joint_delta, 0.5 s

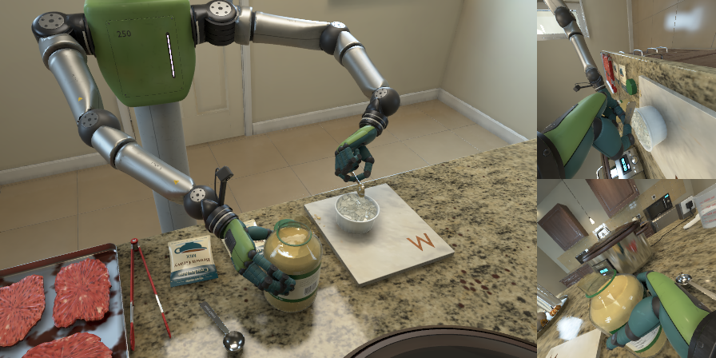R joints 67 -11 -73 30 -9 -9 146, 788 199 99, 34 88 -32, 94 -34 6, 96, tips 16 -15 122, 20 110 122, 2 104 125, -13 104 122, -28 95 107. L joints 65 74 -74 79 141 -50 -144, 607 431 98, 79 -11 -60, 20 98 8, 0, tips 19 -38 107, 19 -51 107, 7 -45 63, -10 -43 56, -22 -42 51. Camera 1279 10 693, -76 23 -61, 29 96 0

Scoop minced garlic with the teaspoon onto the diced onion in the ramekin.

R502503493506508496498496t500537503i501472507m502474499r501495501l500496501 L387458635409617404560500t501492496i502509493m500500500r500500499l500500500
